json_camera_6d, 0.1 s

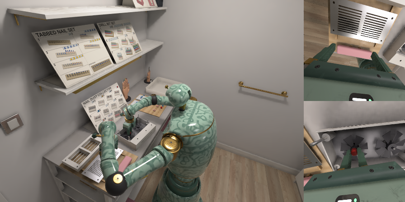R -176 247 1271, -7 84 54, 44 -46 77, 19. L -253 321 971, -8 84 54, 43 -47 78, 110. Base. Camera 971, 7 -83 -55
{"right": {"position": [-0.176, 0.247, 1.271], "rotation": [-0.895, -0.292, 0.337, 0.440, -0.465, 0.768], "gripper": 0.019}, "left": {"position": [-0.253, 0.321, 0.971], "rotation": [-0.902, -0.290, 0.321, 0.426, -0.466, 0.776], "gripper": 0.110}, "base": [0.000, 0.000, 0.000]}

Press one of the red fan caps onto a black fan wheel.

{"right": {"position": [-0.175, 0.247, 1.270], "rotation": [-0.896, -0.291, 0.336, 0.440, -0.466, 0.768], "gripper": 0.034}, "left": {"position": [-0.253, 0.321, 0.971], "rotation": [-0.902, -0.290, 0.321, 0.426, -0.466, 0.776], "gripper": 0.110}, "base": [0.000, 0.000, 0.000]}
